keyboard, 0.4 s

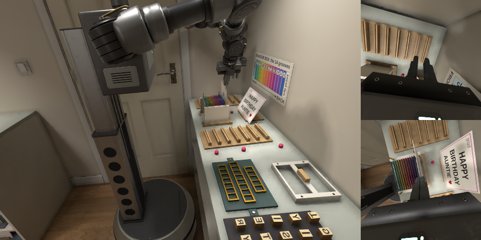R 220 292 936, -2 92 39, 100 0 4, 0. L 337 333 1186, -1 99 16, 100 0 5, 15. Base. Camera 515, -4 47 88, 100 8 0

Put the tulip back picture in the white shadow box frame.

R> f41 s10 i4
